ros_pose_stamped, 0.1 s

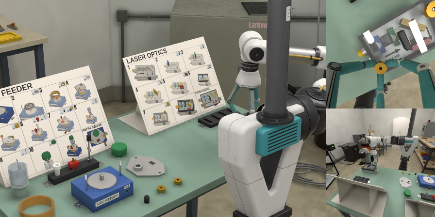R 424 -358 90, 0 0 -100, -82 -57 0, 20, tips 0 -16 199, 14 8 199, -15 8 199. Base. Camera -759 923 946, 72 -55 -42, -61 -79 1
pose: {position: {x: 0.4239, y: -0.3585, z: 0.0896}, orientation: {x: 0.885, y: -0.465, z: 0.000, w: 0.001}}
gripper: {position: 0.0199}
thumb: {thumb_x: 0.0000, thumb_y: -0.0163, thumb_z: 0.1986}
index: {index_x: 0.0138, index_y: 0.0083, index_z: 0.1986}
middle: {middle_x: -0.0146, middle_y: 0.0080, middle_z: 0.1989}
base: {forward: 0.0000, left: 0.0000, turn_left: 0.000}

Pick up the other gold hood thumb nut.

pose: {position: {x: 0.4239, y: -0.3578, z: 0.0871}, orientation: {x: 0.885, y: -0.465, z: 0.000, w: 0.001}}
gripper: {position: 0.0051}
thumb: {thumb_x: 0.0000, thumb_y: -0.0055, thumb_z: 0.1953}
index: {index_x: -0.0033, index_y: -0.0018, index_z: 0.1914}
middle: {middle_x: 0.0019, middle_y: -0.0013, middle_z: 0.1927}
base: {forward: 0.0000, left: -0.0002, turn_left: 0.000}
